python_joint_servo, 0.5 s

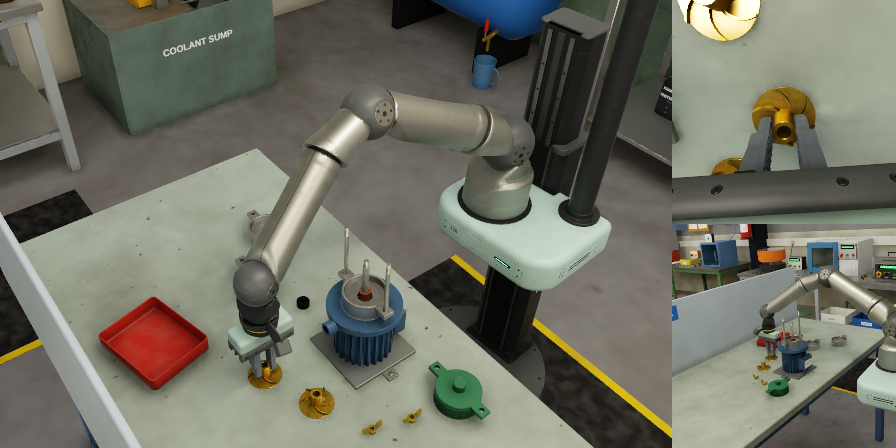R joints 16 58 28 72 -29 56 -70, 683 -3 28, 0 0 -100, 100 -6 0, 20. Torso joints 461. Base. Camera 1121 710 1117, -49 -57 -66, -76 65 1
arm.servo_j([0.275, 1.015, 0.485, 1.259, -0.500, 0.984, -1.221])
arm.gripper.move(0.020)
torso.move(0.461)
base.move(0.000, 0.000, 0.000)

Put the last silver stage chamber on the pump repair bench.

arm.servo_j([0.277, 1.005, 0.488, 1.258, -0.496, 0.994, -1.223])
arm.gripper.move(0.038)
